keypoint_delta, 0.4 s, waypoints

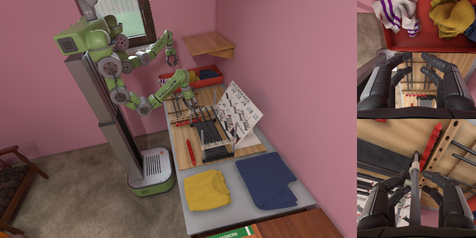R -8 741 980, 15 99 7, -53 2 85, 26, tips 19 -21 146, 18 21 146, -18 21 146, -18 -21 146. L -143 659 1539, 1 100 0, 99 -1 17, 18, tips 18 17 147, 18 -17 146, -18 -17 146, -18 17 146. Base. Camera 952, -9 66 75, 99 13 0

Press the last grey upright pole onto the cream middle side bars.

R502441501506499494499499506t500497500i500504500m500503500r500497500 L503500500505500501496500500t500499500i500500500m500501500r500500500 B500500500
